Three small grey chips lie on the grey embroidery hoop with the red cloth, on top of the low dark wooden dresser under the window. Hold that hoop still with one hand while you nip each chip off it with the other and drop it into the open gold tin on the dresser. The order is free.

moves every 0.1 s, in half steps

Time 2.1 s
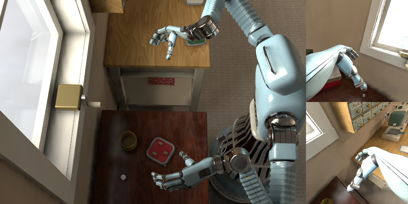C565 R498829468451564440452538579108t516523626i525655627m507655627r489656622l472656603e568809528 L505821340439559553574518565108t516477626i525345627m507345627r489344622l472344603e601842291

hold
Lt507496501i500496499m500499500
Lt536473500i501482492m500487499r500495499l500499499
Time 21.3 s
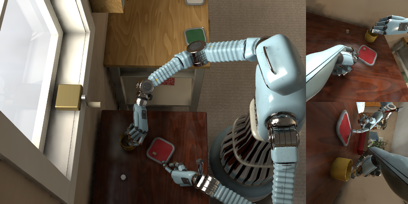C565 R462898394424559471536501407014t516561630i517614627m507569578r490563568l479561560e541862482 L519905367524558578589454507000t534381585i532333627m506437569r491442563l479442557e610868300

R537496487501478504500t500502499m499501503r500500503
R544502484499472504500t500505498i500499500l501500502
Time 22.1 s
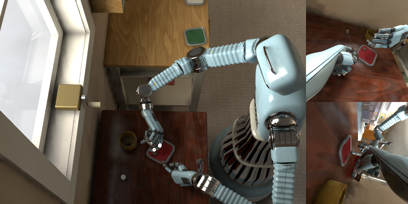C565 R483901385442550436575502434011t518564627i517613627m507569581r491563571l479560563e541865476 L519905367524558578589454507000t534381585i532333627m506437569r491442563l479442557e610868300

R540520485493466505500 Li497500499
R535524487493472505500
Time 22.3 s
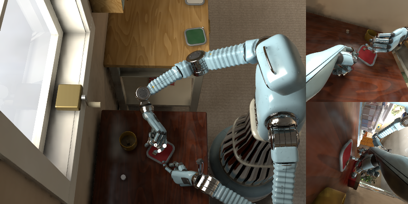C565 R487903383449546427582502443011t518564627i517613627m507569581r491563571l479560563e541865471 L519905367524558578589454507000t534381585i532333627m506437569r491442563l479442557e610868300

R525524489494478503500
R515522494498486500500
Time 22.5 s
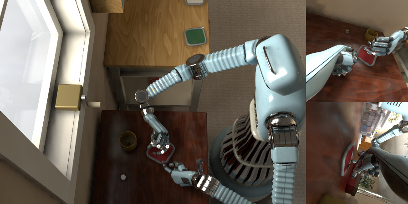C565 R490906382454544423586502449011t518564627i517613627m507569581r491563571l479560563e540865466 L519905367524558578589454507000t534381585i532333626m506437569r491442563l479442557e610868300

R507516495 Li497500500
hold
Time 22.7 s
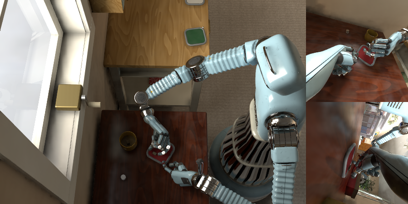C565 R491907382455544422587502450011t518564627i517613627m507569581r491563571l479560563e540865464 L519905367524558578589454507000t534381585i532333626m506437569r491442563l479442557e610868300

Li497501501
R500500500
hold
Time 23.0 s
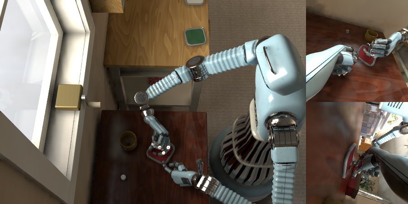C565 R491907382455544423587502450011t518564627i517613627m507569581r491563571l479560563e540865464 L519905367524558578589454507000t534381585i532334627m506437569r491442563l479442557e610868300

R500502502t499504499i500495500 Li497500501
R500514502498500500500
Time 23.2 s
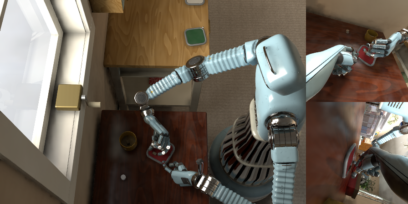C565 R491907382455545423587502450010t518564627i517612627m507569581r491563571l479560563e540865464 L519905367524558578589454507000t534381585i532334627m506437569r491442563l479442557e610868300

R500524500t499504499i500495500
R500524498t499505501i500496500
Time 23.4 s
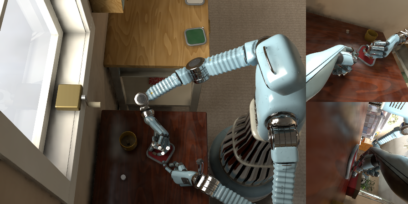C565 R491910382455544422587501450006t517566626i517609627m507569581r491563571l479560563e540865462 L519905367524558578589454507000t534381585i532333628m506437569r491442563l479442557e610868300

R500518500t499505500i500496500 Li497500500
R500510500t499506499i500496500
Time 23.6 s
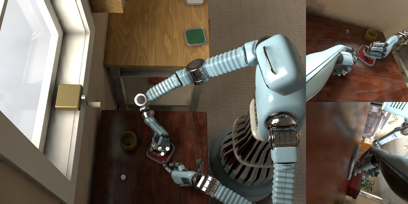C565 R491912382455543422587501450002t517570627i516607627m507569581r491563571l479560563e540865460 L519905367524558578589455507000t534381585i532333627m506437569r491442563l479442557e610868300

Ri500495500
Li497500500
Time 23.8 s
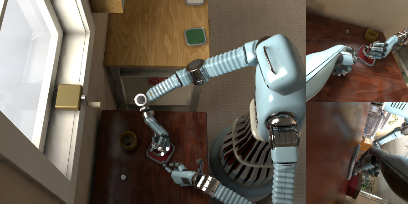C565 R491912382455543422587501450001t517570626i516606627m507569581r491563571l479560563e540865459 L519905367524558578589454507000t534381585i532333627m506437569r491442563l479442557e610868300

hold
Rt499503501i500499500
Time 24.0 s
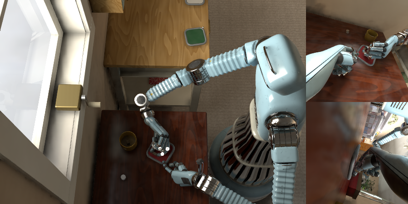C565 R491912382455543422587501450000t517571626i516606627m507569581r491563571l479560563e540865459 L519905367524558578589454507000t534381585i532333627m506437569r491442563l479442557e610868300

Rt499500500i500498500m500499498r500500498l501500498 Li497500499
Rm500499497r500500497l501500497
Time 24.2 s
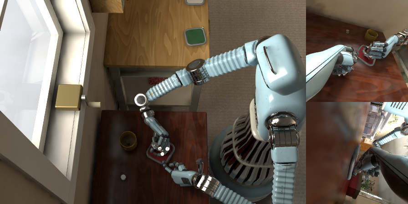C565 R491912382455543422587501450000t517571627i516606627m507568581r491563570l479560562e540865459 L519905367524558578589454507000t534381585i532333627m506437569r491442563l479442557e610868300

Rr500500496l501500497
Rm501499496l501500497
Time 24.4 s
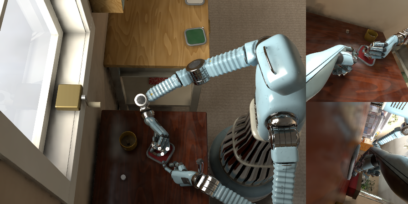C565 R491912382455543422587501450001t517570627i516606627m507569580r491563568l479561560e540865460 L519905367524558578589454507000t534381585i532333626m506437569r491442563l479442557e610868300

Li497501501
Li497502501
Li497502502
hold
Rt499501501m500499496r499501499
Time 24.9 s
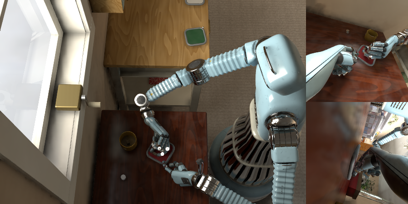C565 R491912382455543422587501451001t517570627i516606627m507568580r491563567l479561558e540865459 L519905367524558578589454507000t534381585i532334627m506437569r491442563l479442557e610868300

Li497501501
hold
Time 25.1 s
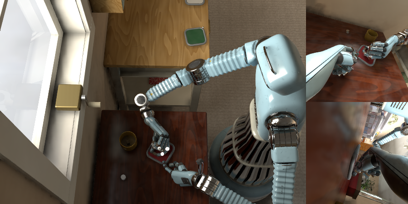C565 R491912382455543422587501450000t517571627i516606627m506566581r490563567l479561558e540865460 L519905367524558578589454507000t534381585i532334627m506437569r491442563l479442557e610868300

Rm501500497r500500499
Rt499502500i501494500
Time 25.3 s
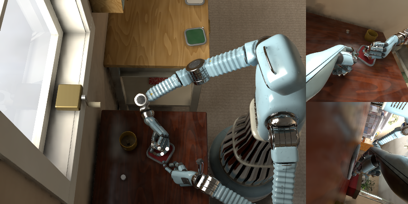C565 R491912382455543422587502450000t517571628i516606627m506565580r491563566l479561558e540865460 L519905367524558578589454507000t534381585i532334628m506437569r491442563l479442557e610868300

Rt499503498 Li498500500
R502504502
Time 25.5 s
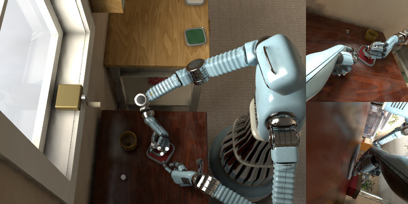C565 R491912382455543422587502450000t517572627i516605628m506565580r491563566l479561558e540865460 L519905367524558578589454507000t534381585i532334627m506437569r491442563l479442557e610868300

R500496502
R498484502502502500500
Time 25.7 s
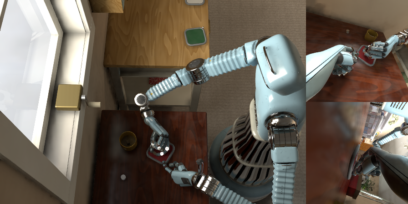C565 R491911382455544422587502450000t517572627i516604628m507566579r491563566l479561558e540865460 L519905367524558578589454507000t534381585i532334628m506437569r491442563l479442557e610868300

R490468503502510498500
R487460506505518495500m501501498
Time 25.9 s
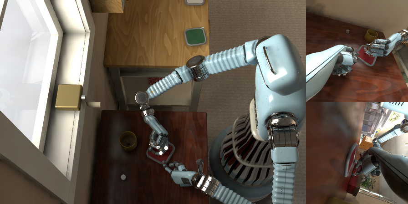C565 R489907382451545425584502446000t517571627i517604628m507566578r491563566l479561558e541866465 L519905367524558578589454507000t534381585i532334627m506437569r491442563l479442557e610868300

R475456511507526495500
R466458515507532495500
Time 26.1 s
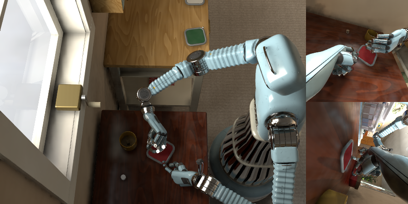C565 R487904383447548431580502440000t517571627i517604628m507567577r491563566l479561558e541866472 L519905367524558578589454507000t534381585i532334627m506437569r491442563l479442557e610868300

R456464518505534495500m500501498 Li497499500
R450472521505534493500
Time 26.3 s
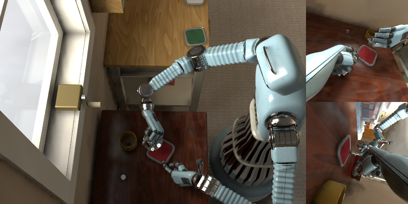C565 R482900386439551439572502430000t517571627i517604628m507568576r491563566l479561558e541865477 L519905367524558578589454507000t534381585i532334627m506437569r491442563l479442557e610868300

R447480523505536493500
R446484521503536496500 Li497499499
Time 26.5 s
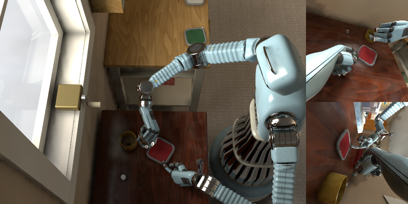C565 R474898389432555452559502419000t516571627i517604628m507568575r491563566l479561558e541863480 L519905367524558578589454507000t534381585i532334628m506437569r491442563l479442557e610868300

R446492521501536496500
R446498521501534496500
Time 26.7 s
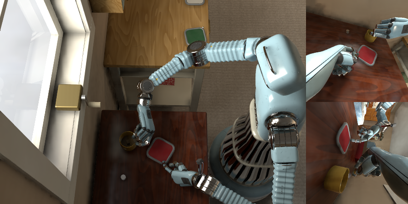C565 R468897392427557462548502412000t516571627i517604628m507568575r491563566l479561558e541862482 L519905367524558578589454507000t534381585i532333627m506437569r491442563l479442557e610868300

R452506518501530496500
R462510515501524496500
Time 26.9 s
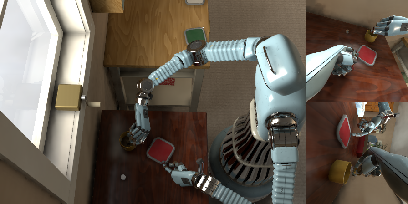C565 R464897394425558468540501408000t516571627i517604628m507568575r491563566l479561558e541862483 L519905367524558578589454507000t534381585i532333627m506437569r491442563l479442557e610868300

R475516509500514498500
R487516506
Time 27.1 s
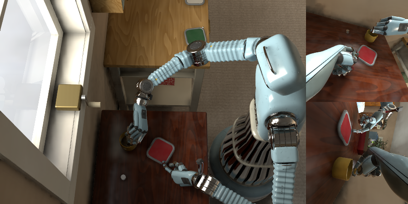C565 R461899395424559473534501406000t516571627i517604628m507568575r491563566l479561558e541862482 L519905367524558578589454507000t534381585i532333627m506437569r491442563l479442557e610868300

hold
hold
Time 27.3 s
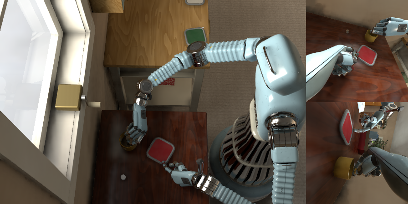C565 R460900395424558472534501406000t516571627i517604628m507568575r491563566l479561558e541862482 L519905367524558578589454507000t534381585i532333627m506437569r491442563l479442557e610868300

hold
Rt500502500i500498500
Rt500499500i500499500l500501500
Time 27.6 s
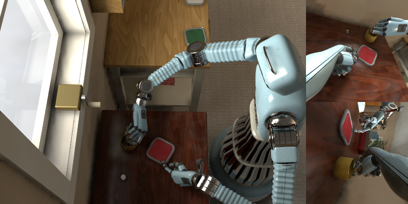C565 R460900395424558473534501406000t516571627i517604628m507568575r491563566l479561558e541862482 L519905367524558578589454507000t534381585i532333627m506437569r491442563l479442557e610868300

R500498500t500498500i500502500l500501500
R500494500t500497502i500504500l500499500 L502500500
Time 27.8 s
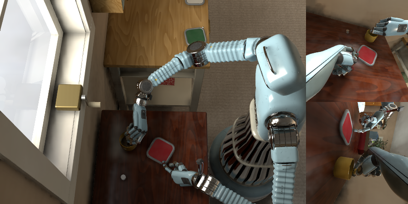C565 R460900395424558473534501406000t516570627i516605628m507568575r491563566l479561558e541862482 L519905367524558578589454507000t534381585i532333627m506437569r491442563l479442557e610868300

R500482502t500491500i500511500m500500502r500500502l501499501 L502486500
R503468506t500483500i500521499m500501503r500500503l501499503 L503468496
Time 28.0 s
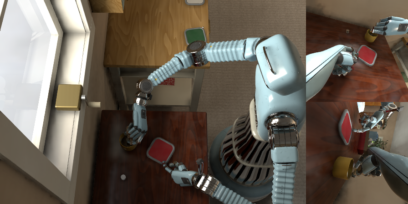C565 R460898395424558473534501406006t516566629i516609628m507568575r491563566l479560558e541861482 L519904367524557578588454507000t534381585i530333627m506437569r491442563l479442557e610868299

R508450515t501478500i500530499m500500504l501500502e502482530 L510446487i501500500
R516438526t501475501i500533499m500500504r500500503l501500502e504476544 L519434477i502501500
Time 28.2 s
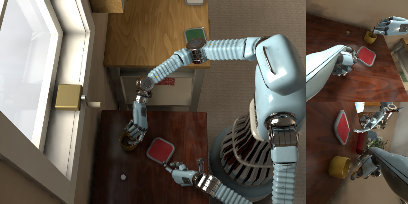C565 R461893397424558473534501406028t516553629i516627628m507569578r491563569l479560560e541859486 L520899365524558578588453507000t534381585i529333627m506437569r491442563l479442557e610864298

R524434541t501474498i500527499m500500503l501500502e510470559 L530432468i502501500
R531438550500500500500t500478496i500517499r500500502e517470566 L539438457
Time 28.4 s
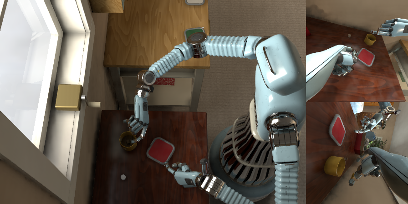C565 R463886401423558473534501406054t517537629i516648628m507568580r491562570l479560561e542856492 L523891362524558578588453507000t534381585i531334627m506437569r491442563l479442557e613859295

R534446556t499484497e525476565 L544446450i501500500
R534456558m500500501 L544454450
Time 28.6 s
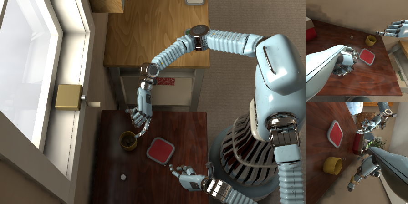C565 R467880407423558473534501406071t516525627i516655627m507569581r491563571l479560562e544853499 L527885357524558578588453508000t534381585i531334627m506437569r491442563l479442557e619855295

R527470549 L535468461
R519482534 L525480473
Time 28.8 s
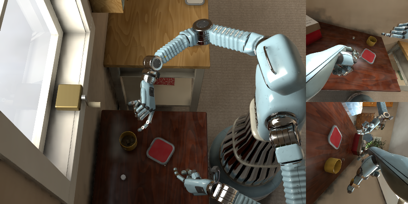C565 R470876413423558473534501406073t516522627i516655627m507569581r491563571l479560562e547851505 L532882352524558578588453507000t534381585i532334627m506437569r491442563l479442557e625854295

R508492517t500501500 L512490484
Rt500501500
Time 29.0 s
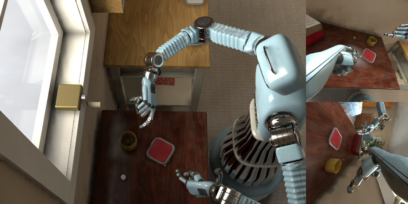C565 R471875415423558473534501406074t516522626i516655627m507569582r491563571l479560562e548851507 L533880350524558578588453507000t534381585i532334627m506437569r491442563l479442557e627854295

hold
L500500500500500500500
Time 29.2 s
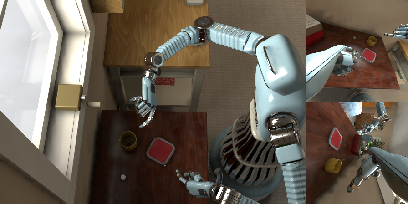C565 R471875415423558473534501406072t516523626i516655627m507569582r491563571l479560562e548851507 L533880350524557578588453507000t534381585i532334627m506437569r491442563l479442557e627854295

L502500500
hold
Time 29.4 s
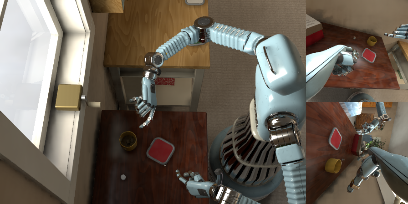C565 R471875415424558473534501406072t516523626i516655627m507569582r491563571l479560562e548851507 L533880350524557578588453507000t534381585i532334627m506437569r491442563l479442557e627854295

hold
hold
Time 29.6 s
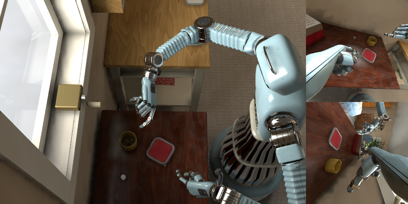C565 R471875415424558473534501406072t516523626i516655627m507569582r491563571l479560562e548851507 L533880350524558578588453507000t534381585i532334627m506437569r491442563l479442557e627854295

hold
hold
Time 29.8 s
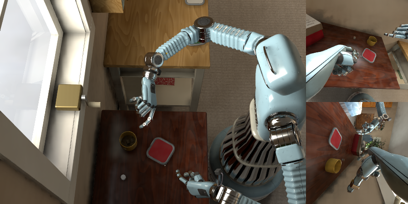C565 R471875415424558473534501406072t516523626i516655627m507569582r491563571l479560562e548851507 L533880350524557578588453507000t534381585i532334627m506437569r491442563l479442557e627854295

hold
hold
